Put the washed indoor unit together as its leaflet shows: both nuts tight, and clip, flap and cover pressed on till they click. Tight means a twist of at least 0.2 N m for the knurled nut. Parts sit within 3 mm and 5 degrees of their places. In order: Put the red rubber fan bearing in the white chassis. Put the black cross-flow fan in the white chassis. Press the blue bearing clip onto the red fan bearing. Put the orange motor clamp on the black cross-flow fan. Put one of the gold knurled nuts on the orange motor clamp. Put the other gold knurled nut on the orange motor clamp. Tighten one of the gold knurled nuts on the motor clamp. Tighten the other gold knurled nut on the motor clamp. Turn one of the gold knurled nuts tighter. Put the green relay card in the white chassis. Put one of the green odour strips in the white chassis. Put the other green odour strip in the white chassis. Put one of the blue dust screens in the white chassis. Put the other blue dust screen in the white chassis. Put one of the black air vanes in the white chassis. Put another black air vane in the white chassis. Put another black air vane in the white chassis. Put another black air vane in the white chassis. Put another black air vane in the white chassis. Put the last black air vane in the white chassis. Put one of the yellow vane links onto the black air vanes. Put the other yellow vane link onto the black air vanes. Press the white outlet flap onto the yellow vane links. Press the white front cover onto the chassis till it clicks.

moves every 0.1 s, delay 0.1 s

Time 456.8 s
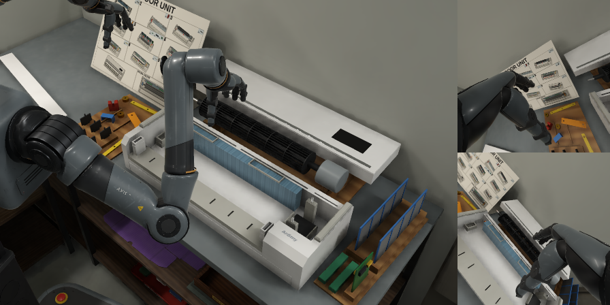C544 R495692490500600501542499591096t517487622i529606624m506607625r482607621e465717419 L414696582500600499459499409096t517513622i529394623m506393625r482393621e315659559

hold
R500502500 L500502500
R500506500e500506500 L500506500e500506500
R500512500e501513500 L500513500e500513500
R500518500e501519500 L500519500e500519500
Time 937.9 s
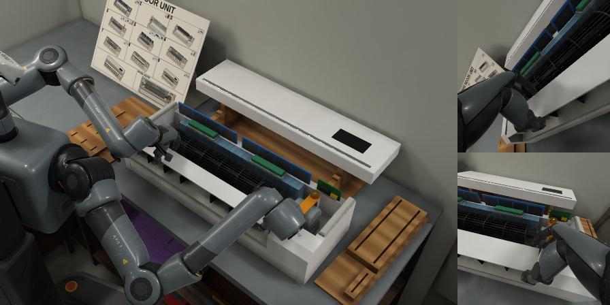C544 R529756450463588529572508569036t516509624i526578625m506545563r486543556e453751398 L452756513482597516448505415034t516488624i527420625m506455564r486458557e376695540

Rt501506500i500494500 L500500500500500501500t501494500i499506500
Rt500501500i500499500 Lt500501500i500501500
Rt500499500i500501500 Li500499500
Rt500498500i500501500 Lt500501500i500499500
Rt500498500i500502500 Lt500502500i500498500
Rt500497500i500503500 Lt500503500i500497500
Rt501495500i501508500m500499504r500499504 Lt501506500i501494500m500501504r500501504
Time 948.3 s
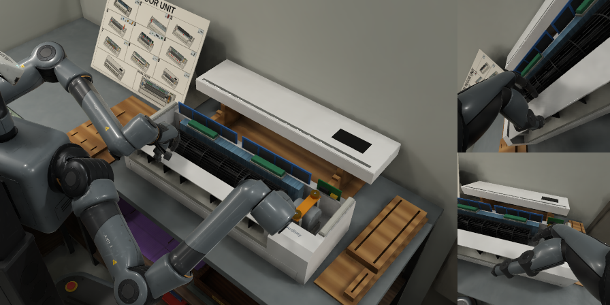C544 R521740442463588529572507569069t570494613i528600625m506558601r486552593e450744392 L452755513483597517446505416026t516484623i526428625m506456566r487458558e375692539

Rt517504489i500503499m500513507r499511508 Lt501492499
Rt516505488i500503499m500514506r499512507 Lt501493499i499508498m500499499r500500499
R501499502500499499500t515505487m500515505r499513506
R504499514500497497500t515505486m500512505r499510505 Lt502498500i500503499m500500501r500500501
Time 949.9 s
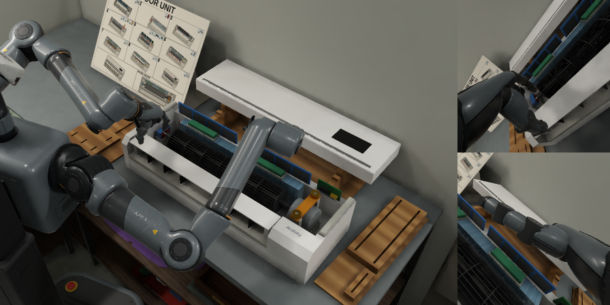C544 R538738501497598521537482591063t624524544i529606623m506601623r484588618e474735411 L440743524488598515432503427046t517496623i527412625m506456575r487460567e360682552

R514499551501491488500m500505501r500506502 L458497536496514500500
R514499551501491487500r500506501 L458497536497514499500
R513499551501491488500r500506501 L459496536497514499500
R513499551501491488500r499506501 L459496536496514500500
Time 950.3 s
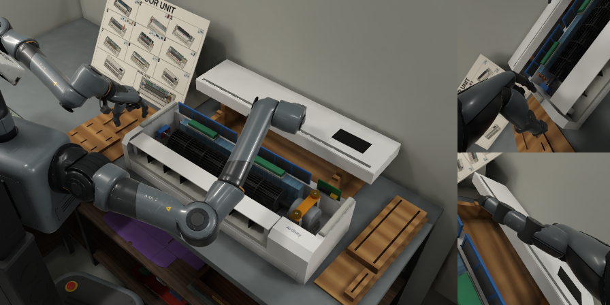C544 R545738523511597521520477595065t624525544i529606623m506607624r483595620e482726423 L422742540493599512417501444046t517496623i527412625m506456575r487460567e330687567

R514500549501491488500r500505501 L459496537496514500500e427506496
R511504540501493490500r500505500 L458496537496514499500
R508507529501495492500r499506500 L458496536496514499500
R504507516501497495500 L458496536496514499500
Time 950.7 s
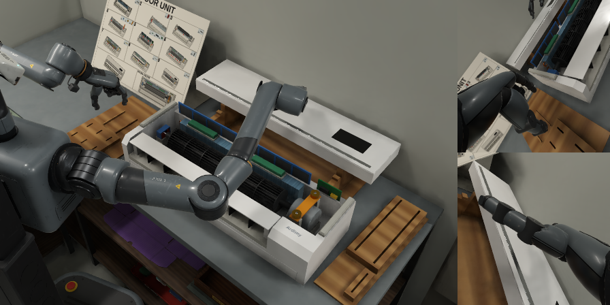C544 R551739542523595523505475597065t624525544i529606623m506607625r482602621e488721438 L404740556496600508407499463046t517496623i527412625m506456575r487460567e297691566

R501504505 L459495536497514499500
R500502500501500500500r500501500 L459495536497515500500
R500501499 L460496536496515500500
L466497532497512499500
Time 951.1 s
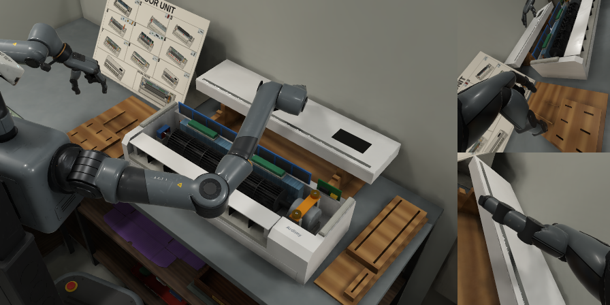C544 R552740545525594524503474597065t624525544i529606623m506607625r482607621e488723442 L386738572499600503401500485046t517496623i527412625m506456575r487460567e275692555

L473497525498510500500
L484498514499506501500
L494500505499502501500
hold
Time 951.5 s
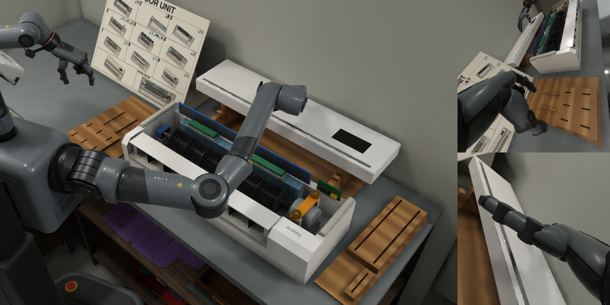C544 R551741545525594524503474597065t624525544i529606623m506607625r482607621e488723442 L376738581500600500400500496046t517496623i527412625m506456575r487460567e268692550

L500500500
hold
hold
R498505500
R496510500
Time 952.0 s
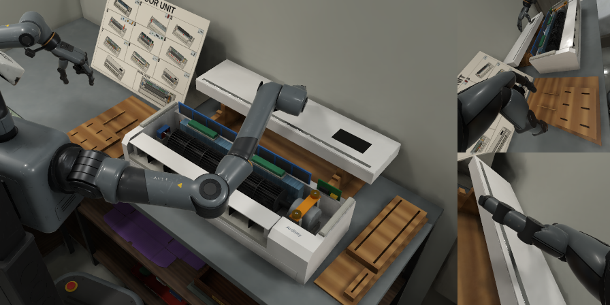C544 R552741545525594524503474597065t624525544i529606623m506607625r482607621e488723442 L376738581500600500400500496046t517496623i527412625m506456575r487460567e269693550

R497513500
R499513499
R500510500
R500508500
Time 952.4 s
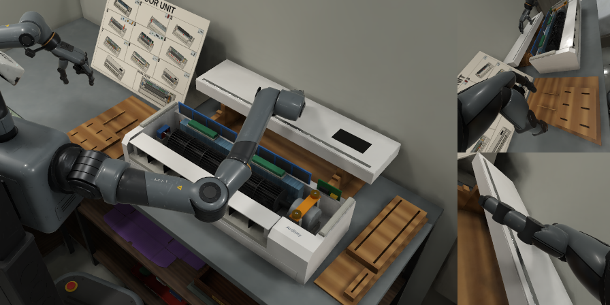C544 R550746545525594524503474597065t624525544i529606623m506607625r482607621e488725440 L376738581500600500400500496046t517496623i527412625m506456575r487460567e269693550

R500508500500499500500
R500509500
R500508500
R500508499
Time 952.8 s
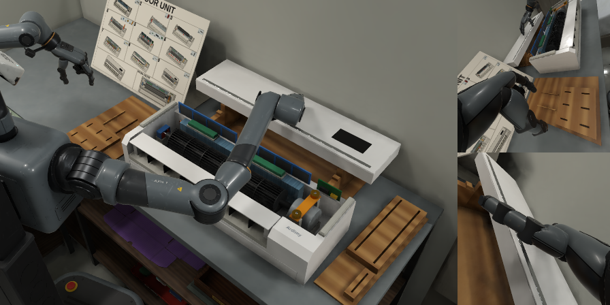C544 R551749545525594525502474596066t624525544i529607623m506607625r482607621e488727440 L376738581500600500400500496046t517496623i527412625m506456575r487460567e269693550

R502508499i499497501
R504507498i499494502
R507507494i499490504
R512506490i499491503
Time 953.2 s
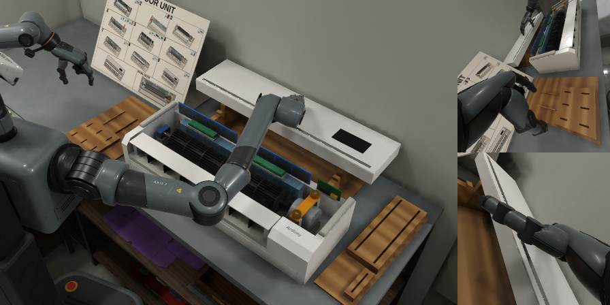C544 R551750545525593526502472596067t624525544i529609622m506607624r482607621e487728440 L376738581500600500400500496046t517496623i527412625m506456575r487460567e269693550

R515506487i499490504
R517507486i498487504
R518507484
R518507484 L502500500
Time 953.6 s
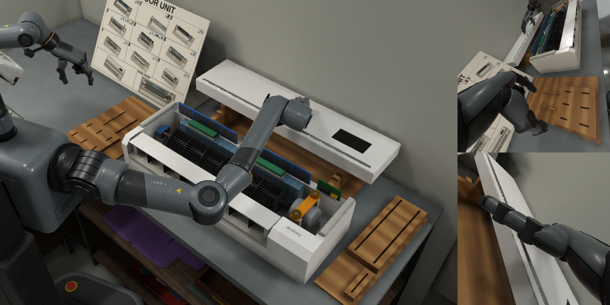C544 R556750541525593527501472596066t624525544i529608623m506607625r482607621e487728440 L375738581500600500400500496046t517496623i527412625m506456575r487460567e268693550

R516507486i499489504
R514507488i499490503
R511507491i499489504
R508507494
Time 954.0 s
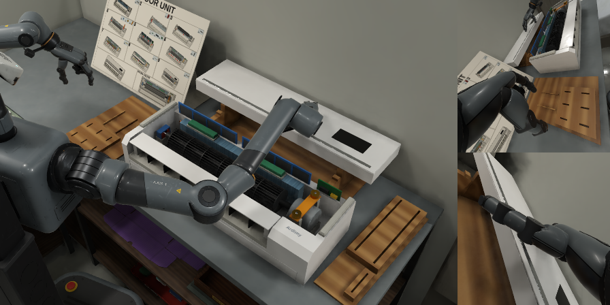C544 R561749535525593527501472596065t624525544i529606623m506607625r482607621e488727441 L375738581500600500400500496046t517496623i527412625m506456575r487460567e269693550

R504505497i499491503
R501501500i499491503
R500496501
R499491501i499493502e501490499
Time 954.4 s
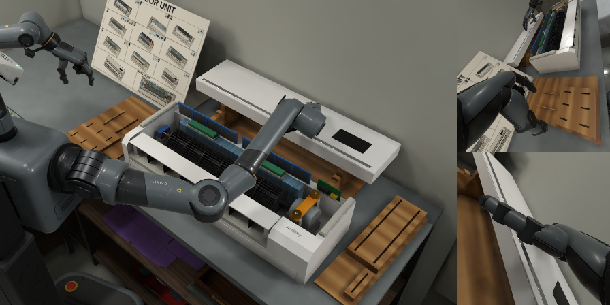C544 R563749534525593526502473596065t624525544i529604624m506607625r482607621e488727441 L376738581500600500400500496046t517496623i527412625m506456575r487460567e269693550

R498486501i500499500
R499482500i500506498
R500486500i501509497
R500490501 L499500500
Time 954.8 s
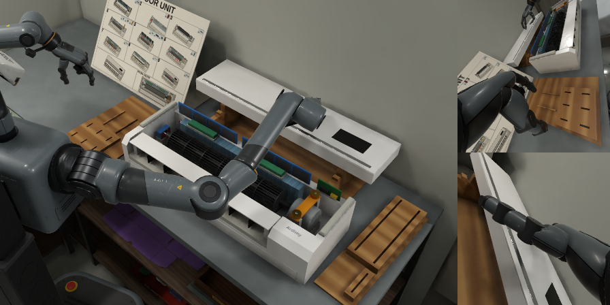C544 R562743534525594525502474597061t624525544i528597626m506607625r482607621e488723441 L376738581500600500400500497046t517496623i527412625m506456575r487460567e269693550

R500495501
hold
hold
R493502505 L500500500
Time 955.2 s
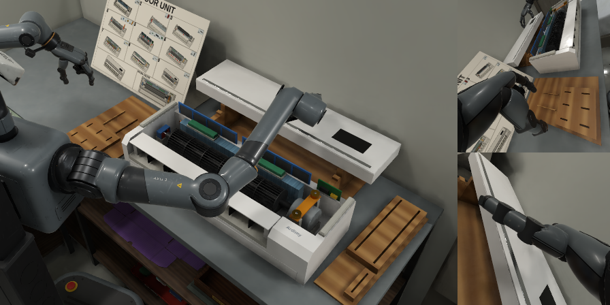C544 R562741535525594524502474597063t624525544i529601625m506607625r482607621e488722442 L376738581500600500400500496046t517496623i527412625m506456575r487460567e269693550

R486504512
R480506517
R477507520
R480509517
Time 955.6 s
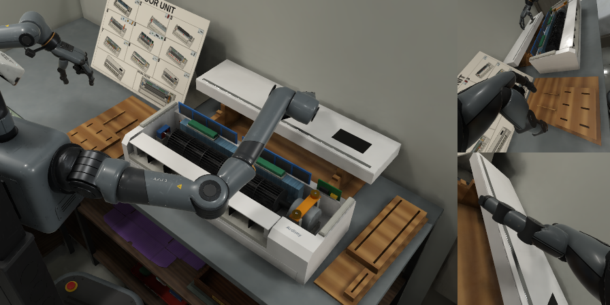C544 R557742539525594524502474597063t624525544i529601625m506607625r482607621e488723441 L376738581500600500400500496046t517496623i527412625m506456575r487460567e269693550

R486510511
R493508505
hold
R500501500
